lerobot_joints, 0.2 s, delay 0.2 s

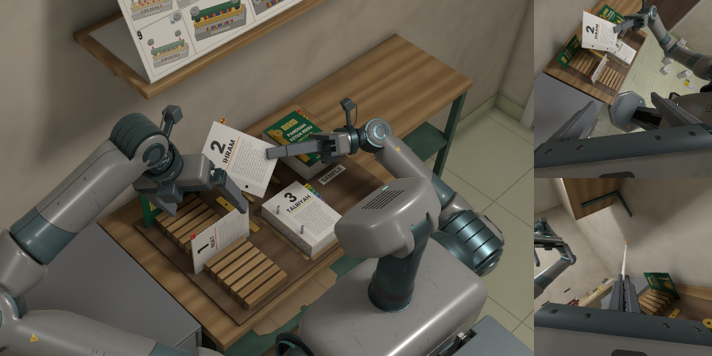R joints 13 41 -1 112 -60 55 -16, 575 -217 233, 37 93 6, 71 -23 -66, 2. L joints 108 42 -65 121 126 -86 41, 415 85 419, -4 -45 -89, -74 -59 33, 128. Torso joints 731. Base. Camera -319 632 1512, 49 -46 -74, -65 -76 5
{"right_j1.pos": 13.2, "right_j2.pos": 40.9, "right_j3.pos": -0.6, "right_j4.pos": 111.5, "right_j5.pos": -59.9, "right_j6.pos": 55.3, "right_j7.pos": -16.4, "right_grip.pos": 2, "left_j1.pos": 108.1, "left_j2.pos": 42.1, "left_j3.pos": -65.0, "left_j4.pos": 121.0, "left_j5.pos": 125.6, "left_j6.pos": -86.1, "left_j7.pos": 41.0, "left_grip.pos": 100, "t1.pos": 731.2, "forward.pos": 0.0, "left.pos": 0.0, "turn_left.pos": 0.0}

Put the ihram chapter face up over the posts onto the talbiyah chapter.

{"right_j1.pos": -15.5, "right_j2.pos": 36.6, "right_j3.pos": 17.2, "right_j4.pos": 123.3, "right_j5.pos": -59.7, "right_j6.pos": 45.7, "right_j7.pos": -3.6, "right_grip.pos": 0, "left_j1.pos": 108.1, "left_j2.pos": 42.1, "left_j3.pos": -65.1, "left_j4.pos": 121.0, "left_j5.pos": 125.5, "left_j6.pos": -86.1, "left_j7.pos": 40.9, "left_grip.pos": 100, "t1.pos": 731.5, "forward.pos": 0.0, "left.pos": 0.0, "turn_left.pos": 0.0}
